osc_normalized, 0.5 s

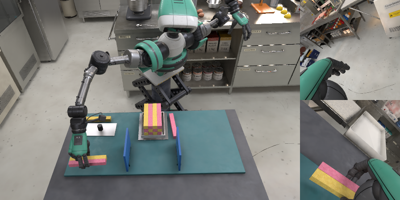R 356 -804 76, 0 -1 -100, 77 -64 1, 34, tips 15 22 124, 23 70 125, 6 71 125, -10 40 58, -21 40 53. L 337 312 250, 0 0 -100, -100 0 0, 96, tips 15 12 123, 21 -106 124, 4 -106 125, -13 -107 122, -28 -104 102. Base. Camera 1005 -956 933, -58 47 -66, 66 75 -5

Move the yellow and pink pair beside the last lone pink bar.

[0.131, 0.495, 0.485, 0.003, 0.007, 0.406, 0.62, 0.000, 0.000, 0.000, 0.000, 0.000, 0.000, 0.000, 0.000, 0.000, -0.005, 0.006, -0.011, 0.000, 0.000, 0.000, 0.000, 0.000, 0.000, 0.000, 0.000, 0.000, -1.00, 0.000, 0.000, 0.000, 0.000, 0.000, 0.000, 0.000, 0.000, 0.000, 0.000, 0.000, 0.000, 0.000, 0.000, 0.000, 0.000, 0.000, 0.000]
